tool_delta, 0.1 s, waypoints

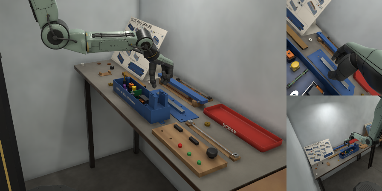R 84 570 1325, 0 100 1, 72 -1 69, 42, tips 20 26 149, 30 90 150, 8 85 150, -13 49 80. Base. Camera 671, 1 43 90, 100 -2 0

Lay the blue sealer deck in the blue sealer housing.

R477509503500500508496t500503500i500496500m500499500r500500500 B499500500
